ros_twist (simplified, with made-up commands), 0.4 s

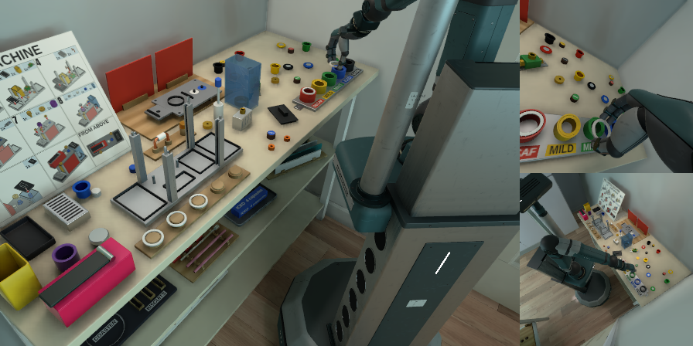R 479 126 944, 0 1 -100, 97 25 0, 34, tips 15 22 124, 24 71 125, 6 71 125. Base. Camera -626 501 1471, 74 -11 -66, -9 -99 7

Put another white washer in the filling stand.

twist: {linear: {x: 0.202, y: -0.124, z: -0.040}, angular: {x: 0.01, y: -0.01, z: -0.32}}
gripper: {position: 0.019}
thumb: {thumb_x: 0.000, thumb_y: 0.000, thumb_z: 0.000}
index: {index_x: 0.000, index_y: 0.000, index_z: 0.000}
middle: {middle_x: 0.000, middle_y: 0.000, middle_z: 0.000}
cmd_vel: {linear: {x: 0.000, y: 0.000}, angular: {z: 0.000}}
